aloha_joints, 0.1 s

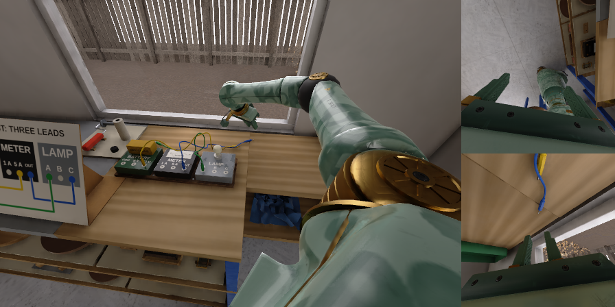R joints 101 66 -109 69 94 -101 136, 487 -654 100, -12 -56 -82, 99 -12 -6, 26. L joints 146 47 -123 91 162 -119 76, 489 310 333, -7 0 -100, 0 -100 0, 110. Torso joints 277. Base. Head -52 41. Camera 144 -66 520, 47 -59 -65, -79 -62 0
[2.551, 0.824, -2.153, 1.580, 2.822, -2.071, 1.318, 1.00, 1.764, 1.155, -1.896, 1.200, 1.649, -1.770, 2.366, 0.24, 0.277, 0.000, 0.000, 0.000, -0.903, 0.713]

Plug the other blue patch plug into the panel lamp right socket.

[2.551, 0.824, -2.153, 1.579, 2.823, -2.071, 1.318, 1.00, 1.716, 1.137, -1.868, 1.094, 1.693, -1.673, 2.339, 0.24, 0.277, 0.000, 0.000, 0.000, -0.903, 0.713]
